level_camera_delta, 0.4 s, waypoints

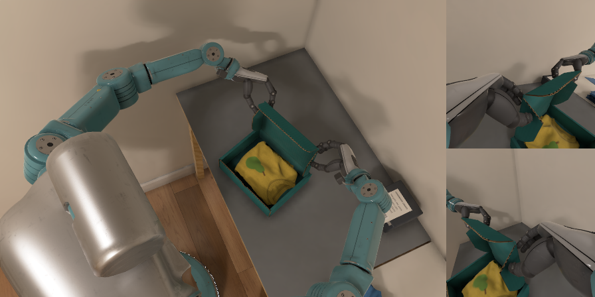R 269 1039 475, -66 67 33, 42 -2 91, 34, tips 14 22 124, 21 71 125, 4 71 125. L 119 1038 639, 28 67 -68, -93 2 -36, 29, tips 14 -24 124, 21 -69 125, 4 -68 126. Base. Camera 1254, 0 90 43, 100 0 0

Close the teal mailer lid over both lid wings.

R493500507500500500498t501502500i500500500 L505500495500500500499t502499500i500500500m500499499 B500500500
